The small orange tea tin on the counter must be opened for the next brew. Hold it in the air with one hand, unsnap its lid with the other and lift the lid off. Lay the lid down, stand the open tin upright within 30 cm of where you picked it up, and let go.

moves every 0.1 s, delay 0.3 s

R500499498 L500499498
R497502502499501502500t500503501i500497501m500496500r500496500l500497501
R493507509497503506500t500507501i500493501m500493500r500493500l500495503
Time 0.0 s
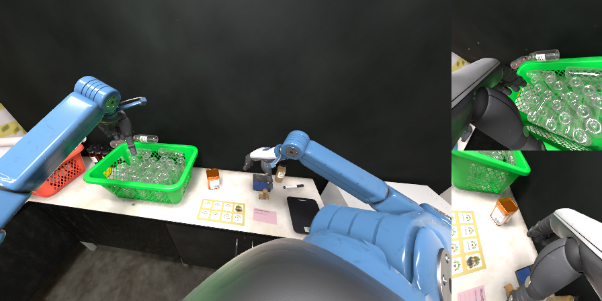C537 R541641384500600500440500580136t521485675i530648677m506649678r482650673l460647646e648612302 L392598394500600500560500420136t522515675i530351677m506351678r482350673l460353646e368584275

R489512516496504510500t500510501i500490501m500490500r500491500l500494503
R486515519495505513500t500510500i500491500m500490500r500490500l500495503
R484517521494506515500t500510500i500491500m500490500r500490500l501494503
R484518522494507516500t500505500i500496500m500495500r500495500l500496502
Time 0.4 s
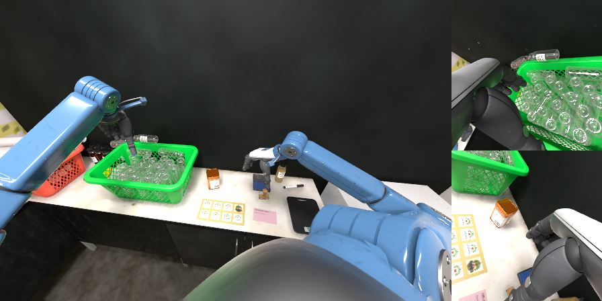C537 R538643387495600497442499581131t521490677i530642678m506643678r482644673l460643648e647613303 L392598394500600500560500420136t522515675i530351677m506351678r482350673l460353646e368584275

R484519522494507516500t500504500i500496500m500495500r500496500
R484519522494507517500t500504500i500499500m500499500l500497501
R483519522494508517500t500511501i500496500m500498500
R483519522494508516500t499500500i500499500
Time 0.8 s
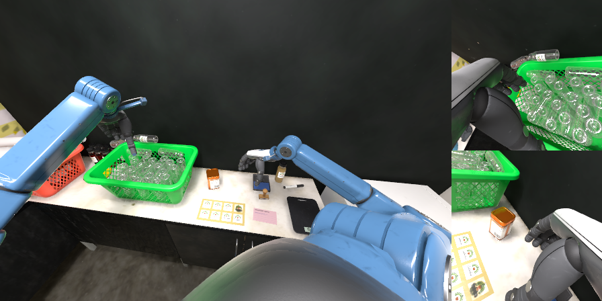C537 R531650396475596489449497586110t521501677i530632678m506633678r482633673l461635652e643619304 L392598394500600500560500420136t522515675i530351677m506351678r482350673l460353646e368584275

R483520521495508516500t500497500
R483520521495508516500l500499501
R483521521494508517500
R483520522494508516500l500500501
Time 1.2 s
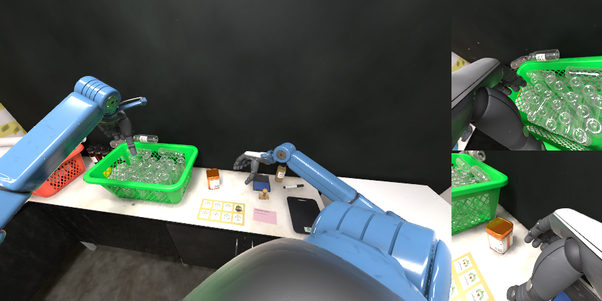C537 R523658405453586482458496591102t521506677i530629678m506630678r482631673l461633653e636628305 L392598393500600500560500420136t522515675i530351677m506351678r482350673l460353646e368584275

R483520521494508515500
R484519520495508515500
R485518518495507514500
R486515516496506512500
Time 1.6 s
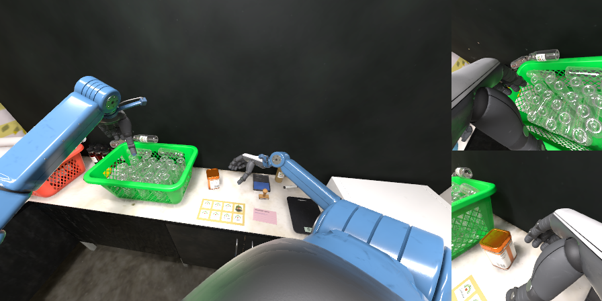C537 R515666414433572480468497595105t521503677i530630678m506630678r482631673l461633653e627639305 L392598393500600500560500420136t522515675i530351677m506351678r482350673l460353646e368584275

R487513513497505510500
R489511511497505508500
R493507507498504505500
R497502502
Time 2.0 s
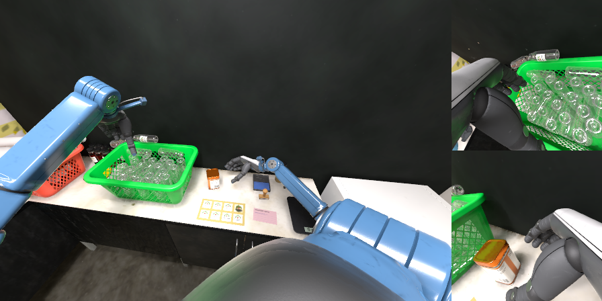C537 R508673422420556480475499597105t521503677i530630678m506630678r482631673l461632653e615649306 L392598393500600500560500420136t522515675i530351677m506351678r482350673l460353646e368584275

hold
L500498498
hold
hold
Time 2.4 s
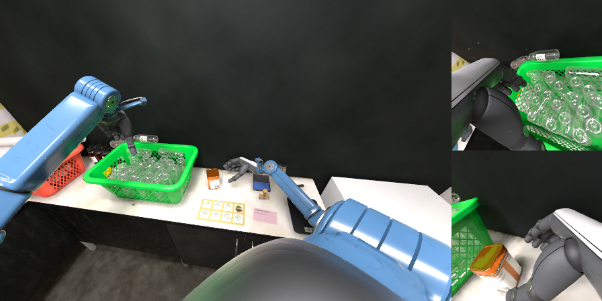C537 R505675425415550481479500598105t521503677i530630678m506630678r482631673l461632653e609654306 L392598393500600500560500420136t522515675i530351677m506351678r482350673l460353646e368584275

hold
R499497498
hold
R500497498
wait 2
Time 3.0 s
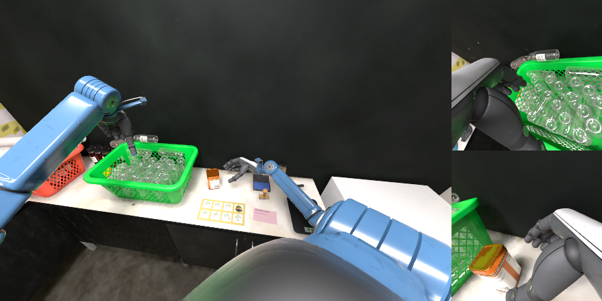C537 R505675425415550482479500598105t521503677i530630678m506630678r482631673l461632653e609654305 L392598393500600500560500420136t522515675i530351677m506351678r482350673l460353646e368584275

R487503496t500501500i500499500m500498500r500498500l500498501
R474508494t500504500i500497500m500495500r500495500l500495502
R465511491i500496500m500495500r500495500
R463510491500501500500t500504500i500496500m500495500r500495500l500496501
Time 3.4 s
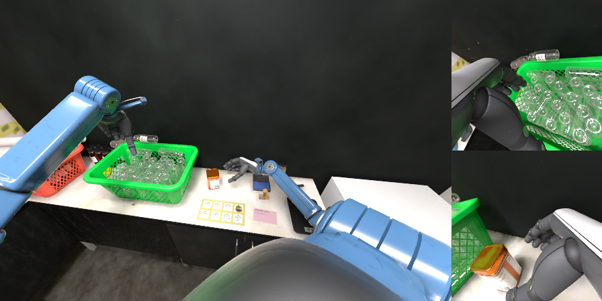C537 R505675425415550482479500598105t521503677i530630678m506630678r482631673l461632653e609653305 L392598393500600500560500420136t522515675i530351677m506351678r482350673l460353646e368584275

R466509491t500503500i500496500m500495500r500495500l500496500
R471509492t500503500i500496500m500495500r500495500l500496500
R478506494t500504500i500496500m500495500r500495500l500496500
R483505495i500496500m500495500r500495500l500495500
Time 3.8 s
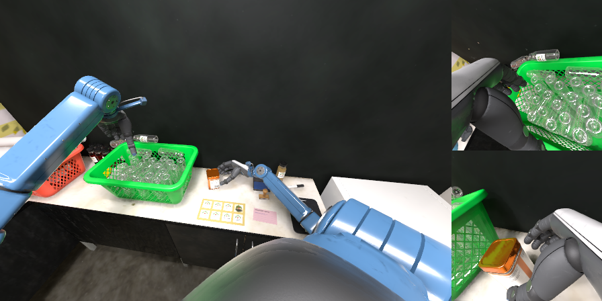C537 R491680422415550482479500598095t521508677i530625678m506624678r482625673l461625655e604657306 L392598393500600500560500420136t522515675i530351677m506351678r482350673l460353646e368584275

R491502497t500504500i500496500m500495500r500495500l500496500
Rt500504500i500496500m500495500r500495500l500496500
R500498499t500504500i500496500m500495500r500495500l500496500
Rt500504500i500495500m500495500r500495500l500496500
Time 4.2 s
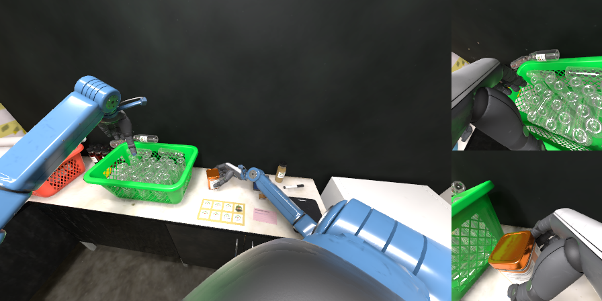C537 R483683420415550482480500598087t521511677i530621678m506618678r482619673l461620655e598660306 L392598393500600500560500420136t522515675i530351677m506351678r482350673l460353646e368584275

Rt500504500i500495500m499500500r500495500l500496500
Rt500504500i500495500m500501500r500495500l500496500
Rt500505500i500495500m500502500r500495500l500496500
Rt500500499i500495500r499500500l500496500
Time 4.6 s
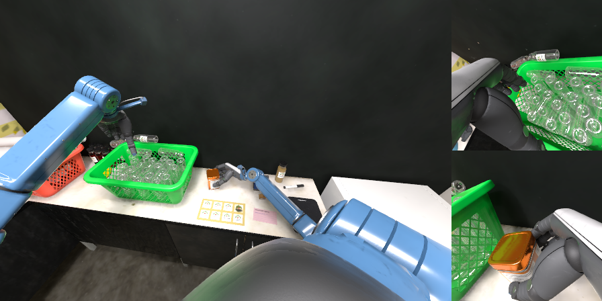C537 R482683420415550483480500598075t522517677i530614678m506612678r483612673l461614655e597660306 L392598393500600500560500420136t522515675i530351677m506351678r482350673l460353646e368584275

Rt500506499i500497499m500498499r500499500l500499500
Rt501519498i500492499m500494499r500498500
Rt502531496i500487498m500491499r500496499
Rt502532495i500484498m500493499r500495499
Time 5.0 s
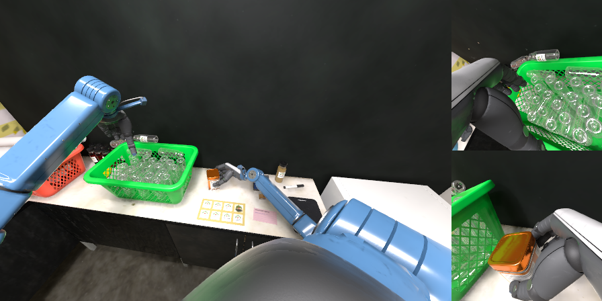C537 R482683420415550483480500598073t521518676i530610678m506614678r482609673l461609655e597660306 L392598393500600500560500420136t522515675i530351677m506351678r482350673l460353646e368584275

R500497499t502533494i500481497m500490498l500499500 L502500498t500499500i500501500m500502500r500502500l500501501
R502489499l500498500 L514504498500504500500t500495501i500505501m500505500r500505500l500504502e498493500
R503480498t501532494 L528510498500508500500t500492501i500508501m500508500r500508500l500506503e498493500
R503471494500502501500 L539514497500511500500t500491501i500509501m500510500r500510500l500506503
R502468485500505501500 L547517497501512500500t500490500i500509500m500510500r500510500
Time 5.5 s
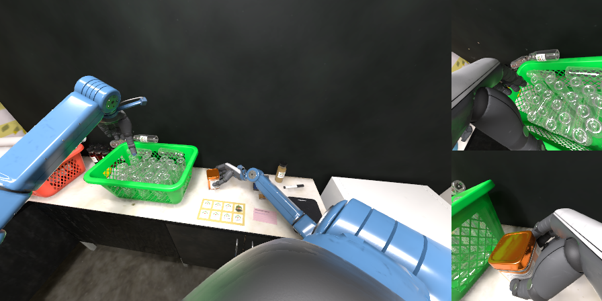C537 R482683420415550483480500598068t522521677i530610678m505611678r482609673l461609655e597660306 L392598393500600500560500420136t522515675i530352677m506351678r482351673l460353646e368584275

R498473471500509500500 L552519497501513500500t500495500i500504500m500505500r500505500l500503502
R493480459500511500500 L553521496500514499500t500496500i500503500m500505500r500505500l500504502
R490485455500512500500 L553521496500515499500t500497500i500501500m500501500l500505502
R489487457500512501500 L552521497500515499500t500488501i500505500m500503500e515514508
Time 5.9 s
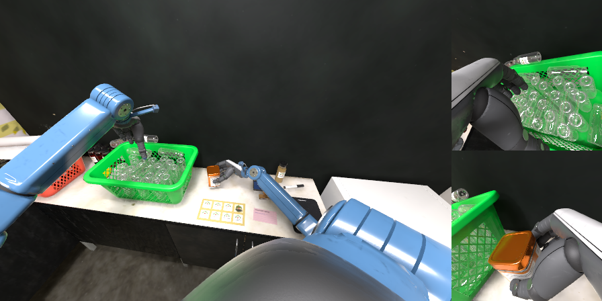C537 R483674418414550486484500599067t522521677i530610678m505610678r482609673l461607655e600659303 L407604393500600500549500413119t522503677i530364678m506363678r482363673l460361650e369585275

R490490463500510501500 L552521498500514499500t500498500i500501500l500498499e516512509
R492492467500509501500 L553521498500514499500t500496500i500501500m500502500l500499500
R494493473500507501500 L554521498500515499500t499505499l501503501
R495494477500505500500e484505475 L554520497501515499500l501503501
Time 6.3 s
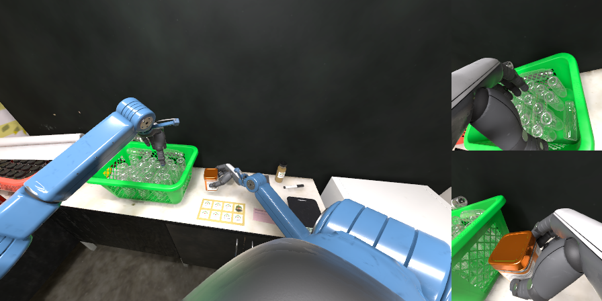C537 R481667403414550502502500600067t522521677i530610678m505610678r482609673l461607655e593668282 L429613393499600500529500404108t522496677i530368678m506367678r482368673l460366652e375592279

R496496487500502500500e495501491 L551519498501514499500
Re500500501 L548519498501513499500t500501500l500501501
L543517498500511499500l500501501
L537515498500509499500l500499500
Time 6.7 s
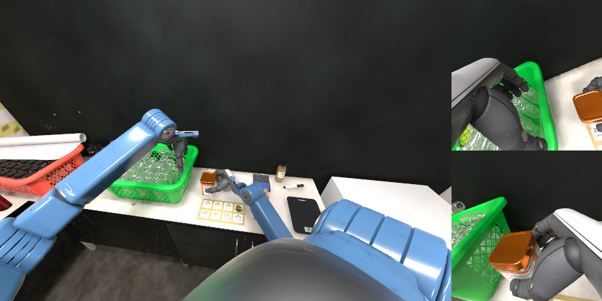C537 R479664393414550512514500599067t522521677i530610678m505610678r482609673l461607655e582673265 L451622392499600499509500400107t521497676i530369678m506369678r482368673l461367653e382597283

L530511498501508499500e509497507
L523508497501506499500e502488506
L513503497501504499500e499489504
R500498498
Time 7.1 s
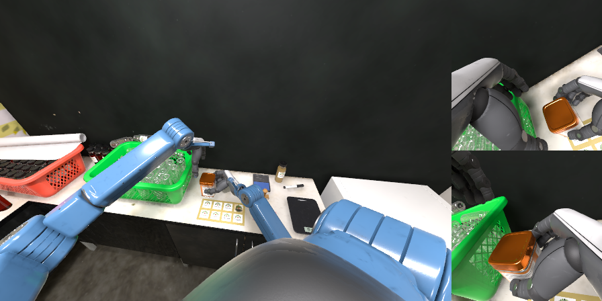C537 R478664392414550512514500599067t522521677i530610678m505610678r482609673l461607655e582673264 L469630392500600499492499400108t521498676i530369678m506369678r482368673l461367653e390601286

hold
hold
hold
hold
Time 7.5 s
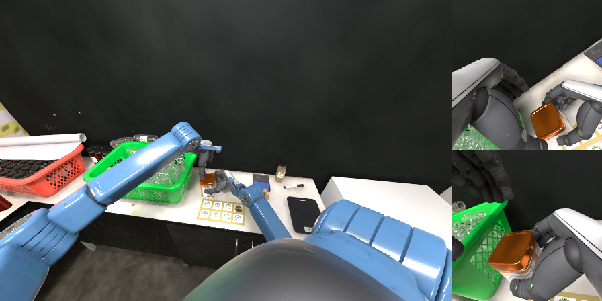C537 R478664392414550512514500599067t522521677i530610678m505610678r482609673l461607655e582673264 L476633392500600500485500401108t521498676i530369678m506369678r482368673l461366652e390597288

L500498498
hold
L499498498
L499498498
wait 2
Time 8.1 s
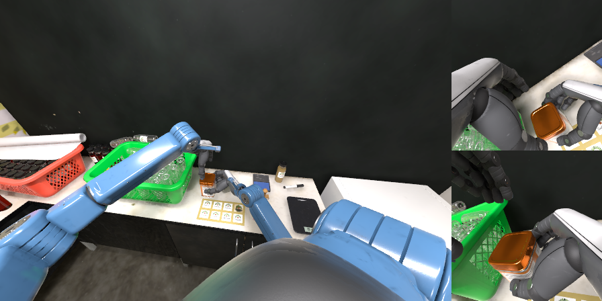C537 R478664392414550512514500599067t522521677i530610678m505610678r482609673l461607655e582673264 L476632392500600500486500401108t521498676i530369678m506369678r482368673l461366652e390597288

L500509498t500495500i500502500m500504500r500504500l500502501e498494501
L500520498t500494500i500504500m500505500r500505500l500503501e495494499
L499527498t500494500m500505500r500505500l500504501e496501497
L499528498t500494500i500504500m500505500r500505500l500504502
L499526498t500495500i500504500m500505500r500505500l499504501
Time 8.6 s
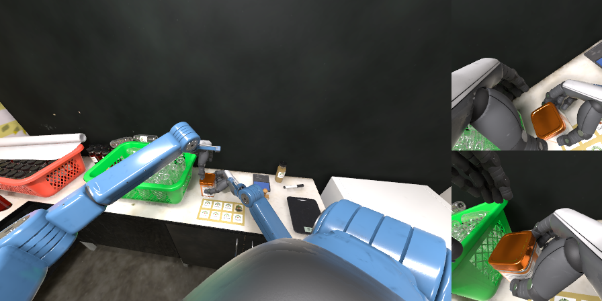C537 R478664392414550512514500599067t522521677i530610678m505610678r482609673l461607655e582673264 L476632392500600500486500401108t521498676i530369678m506369678r482368673l461366652e389596288

L499523498t500495500i500504500m500505500r500505500
L499518498t500495500i500504500m500505500r500505500l500505500
L499513498t500495500i500504500m500505500r500505500
L500507498t500495500i500504500m500505500r500505500l500503499
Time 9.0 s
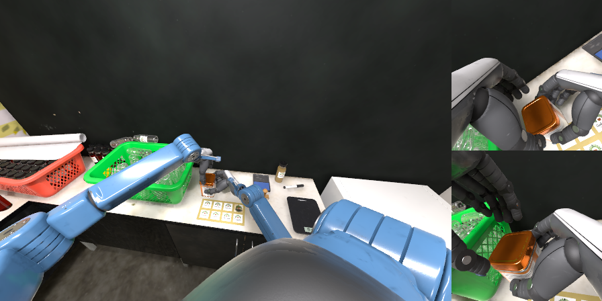C537 R478664392414550512514500599067t522521677i530610678m505610678r482609673l461607655e582673264 L476645391500600500486500401092t521489676i530375678m506377678r482376673l461374655e389599286

Lt500496500i500504500m500505500r500505500l500504500
Lt500501500i500504500m500499500r500505500l500505500
L500499498500500501500i500504500m500499500r500505500l500505500
R500498499500501500500 Li501500500r500505500l500504500
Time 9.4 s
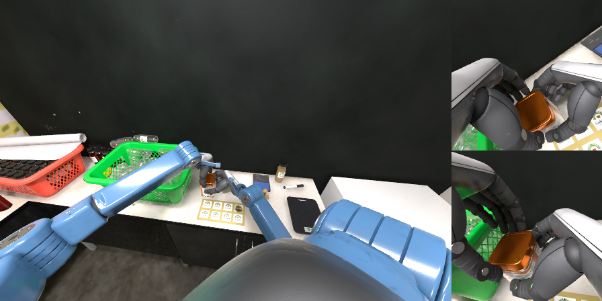C537 R478664391414550512514500599067t521521677i530610678m505610678r482609673l461607655e582673264 L475652391500600500486500401081t521483676i529380678m506383678r483383673l461380655e389603285

Lt501488500i500505500m500504500r499500500l499500500
Lt501476498i500511499m500507499r500499500
Lt502468495i499517498m500510498
Lt502470495l500499500
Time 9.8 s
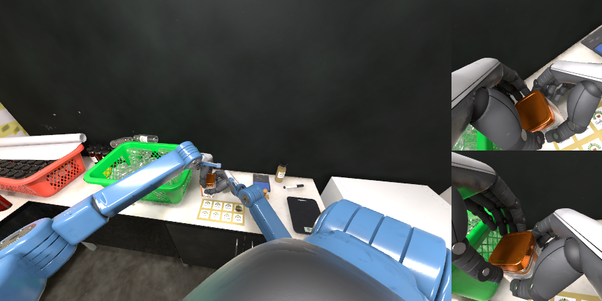C537 R478665392414550512514500599067t521521677i530610678m505610678r482609673l461607655e582673264 L475652391500600500486500401081t521484676i530383678m506382678r483389673l461386655e389603285

Lt502469495i499519498m500512498r500502500l500502500
L500498499
L500494499i500519498
L500488499r500504500
L500482499
R500500498t502534493i499481497l500499500 L500476498e498488504
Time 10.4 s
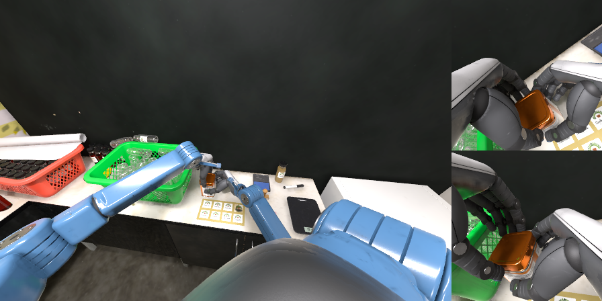C537 R478665392414550513515500599067t521521677i530610678m505610678r482609673l461607655e581673264 L475652391499600500485500401075t521480677i530383678m505383678r482389673l461386655e389602285

L500475498t502469494r500500499e499486505
L499472498e499485505
L500473498e500486505
L500476498r500503500
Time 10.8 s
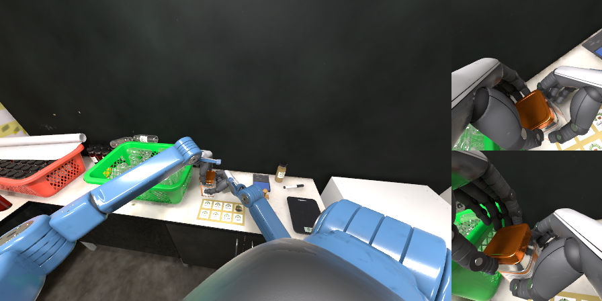C537 R478664392414550513515500599067t522521677i530610678m505610678r482609673l461607655e581673264 L475646391500600500486500401075t522480677i530383678m506383678r482391673l461387655e389599286

L500484499
hold
Lt501469494m500512498r501499500
hold
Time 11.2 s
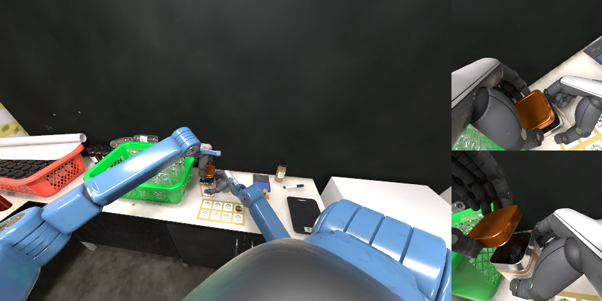C537 R478664392414550513515500599067t522521677i529610678m505610678r482609673l461606655e581673264 L475636391500600500486500401075t522480677i530383678m506383678r482391672l461387655e388594288

R502498500500499500500
R511500506500498500500 Lr500502500
R522503514500496500500
R532505521500494500500 L500500499
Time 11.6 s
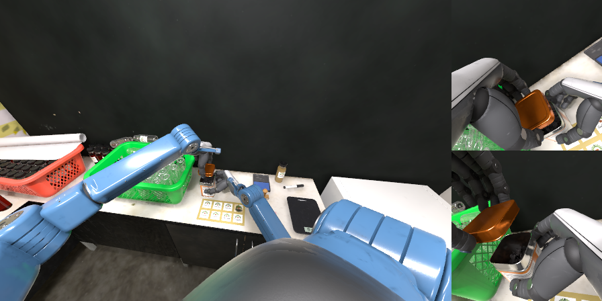C537 R478664392414550513515500599067t522521677i529610678m505610678r482609673l461606655e581673264 L475635391500600500486500401075t521480676i530383678m506383678r482390672l461387655e388593288

R538506525500493500500e559473538 L500502500r501500500
R541506527501492500500e561466540 L501512505
R542506527501492500500e557462539 L502524510e506501503
R540505527500493500500e548462537 L504536515r500502500e506488508
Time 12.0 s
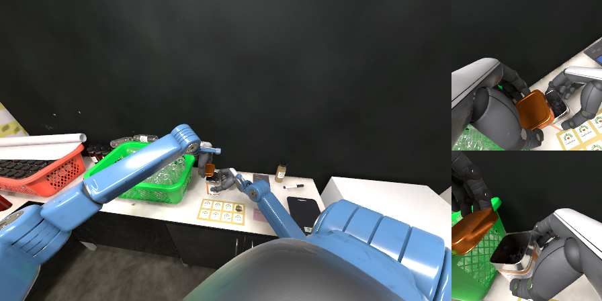C537 R487667398414550506508501600067t522521677i529610678m505610678r482609673l461606655e593669271 L475635391500600500486500401075t521480676i530383678m505383678r482391672l461387655e388593288

R537505525500494500500e539464533 L504541519e510487510
R533503522500495500500 L504545522e517503508
R529503519500496499500 L504547522r501500500e523519506
R523502514501497499500 L505548522502500499500e527524506
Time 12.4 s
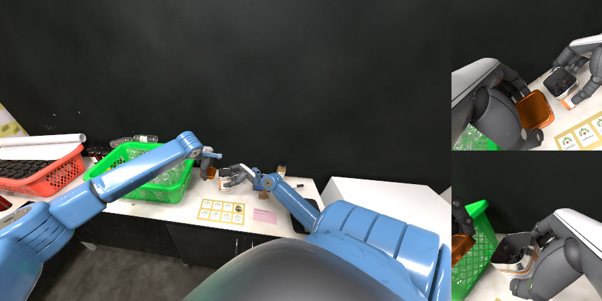C537 R503670408413550496496501600067t522521677i529610678m505610678r482609673l461606655e617654286 L476646397499600499485499401075t521480676i530383678m505383678r482391672l460387655e390592289

R517501511501498499500 L504548522e528524504
R509500505 L504546518e530529502
R503498501500500500500 L503543514r500502500
R500498498 L503540509
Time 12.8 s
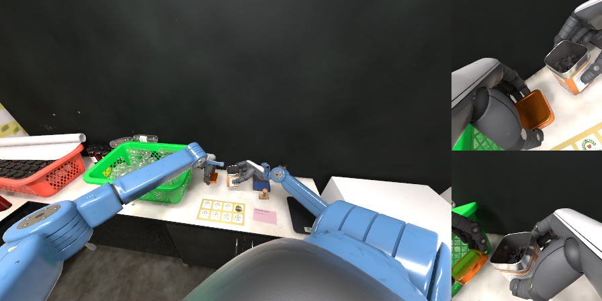C537 R514672415414550491489500599067t522521677i529610678m505610678r482609673l461606655e625644294 L478666406500600498485498401075t521480676i530383678m506383678r483391672l461387655e398595292

L501535506
L501530503m501512498r500499500
L500525501502500500500
L500519500
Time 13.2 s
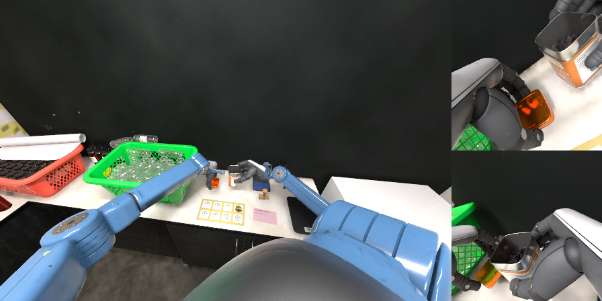C537 R515672416414550490489500599067t522521677i529610678m505610678r482609673l461606655e626644295 L479685412500600498485498401075t521480676i530383678m505383678r482391672l460387655e408605293

L500512499r500502500
L500505498
hold
L500500498i499519498r501500500
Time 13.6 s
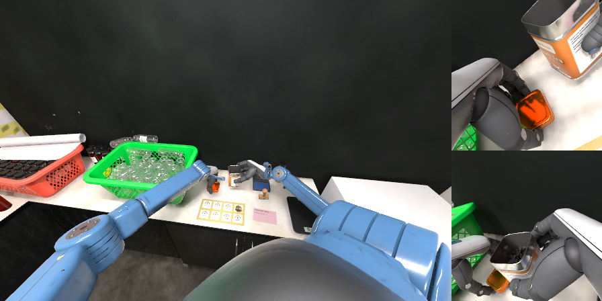C537 R515672416414550490489500599067t522521677i529610678m505610678r482609673l461606655e626644295 L479694413500600499485499401075t521480676i530383678m506383678r482390672l460387655e413611292

hold
Lt501476497i499514499m500509499
R500501499500499500500 Lt500492500i500505500m500503500r499500500
R500503499 L500499498t500501500i500499500m500499500
R500506499 Lr500499500l500499500
R500508499 L500499499i500499500m500499500l500498500
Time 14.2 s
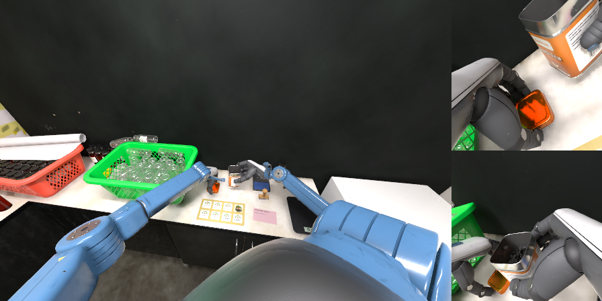C537 R515672416414550490489500599067t522521677i529610678m505610678r482609673l461606655e626644295 L479696413500600500485500401075t521480676i530383678m506383678r483391672l460387655e414612292

R500510498 Lt500500499i500499500m500499500r500498500l500498500
R500511498 L500497499t500502500i500497500m500496500r500497500l500496500
R500511499 L500489498t500508500i500493500m500492500r500491500l500492500
R500509499 L500478498t500511500i500490500m500489500r500485500l501491500e496489504
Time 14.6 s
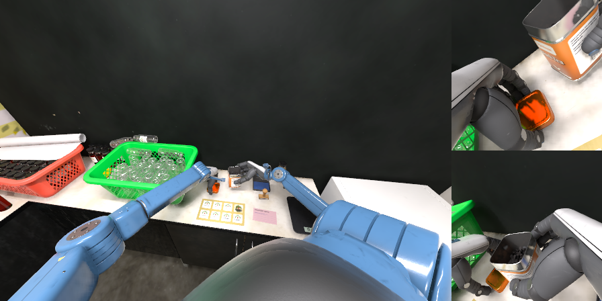C537 R515675417414550489488500599067t522521677i529610678m505610678r482609673l461606655e625645295 L479695413500600500485500401079t521482677i530382678m506382678r482390672l460386655e414612292

R500507499 L499466495t500511500i500490500m500490500r500485500l501492500e490484504
R500506498 L498460489t500510500i499491500m500491500r500487500l501493498e485483503
R500504498 L497458480t500510500i499491500m500491500r500489500l500490497e477484498
R500503498 L497461472t500510500i500491500m500491500r500489500l499488495
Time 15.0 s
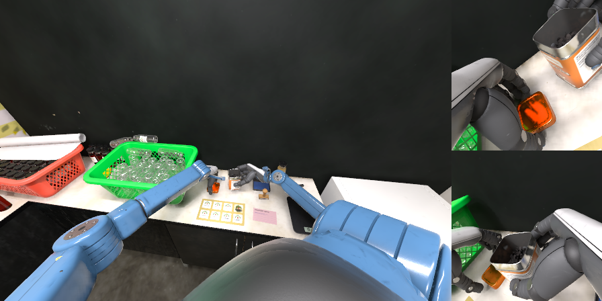C537 R515681416414550489488500599067t522521677i529610678m505610678r482609673l461606655e622647294 L480692413500600500485500401095t521490676i530374678m506373678r482380673l461377655e412610292

L495467468t500510500i500490500m500490500r500490500l499490496
L495473467t501509500i500495500m500490500r500490500l499490495
L495479470t501509499i500495499r500491500l500492496
L496483475i500496499
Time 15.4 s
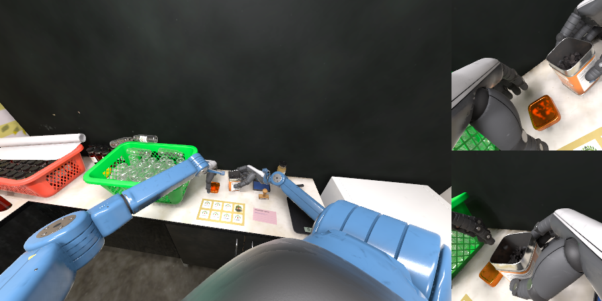C537 R515683416414550490488500599067t522521677i529610678m505610678r482609673l461606655e621648294 L479676406500600502485502401122t521504676i530361678m506361678r482363673l461364651e401604290

L498491484i500497499
hold
hold
hold
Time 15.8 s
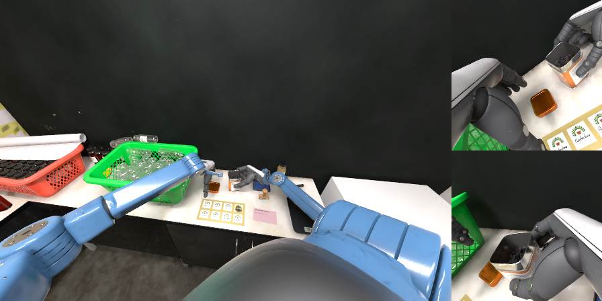C537 R515683417414550490488500599067t522521677i529610678m505610678r482609673l461606655e621648294 L477666395500600502485502401136t522515675i530352677m506351678r482351673l460353646e391603286

Rt501526496i500485498m500492499r501497500
Rt500509499i500495499m500497499r500499500
Rt500499500i500501500m500501500r500501500
Rl500501500
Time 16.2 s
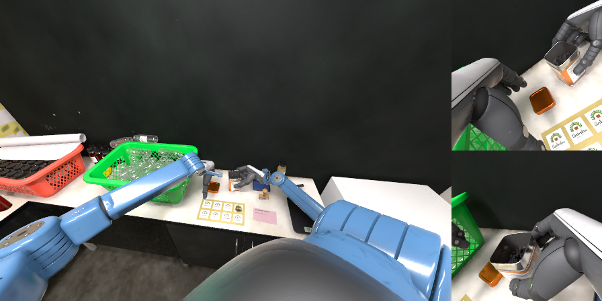C537 R515683417414550490488500599067t522521677i530610678m505610678r482608673l461606655e621648294 L477666394500600500485500401136t522516675i530354678m506351678r482350673l460353646e390602286

R500498499i500501500m500501500r500501500l500502500
R501497499t500501500i500501500m500501500r500501500
R508491500t500498500i500503500m500503500r500503500l500504500
R516484501t500494500i500506500m500506500r500508500l500509500
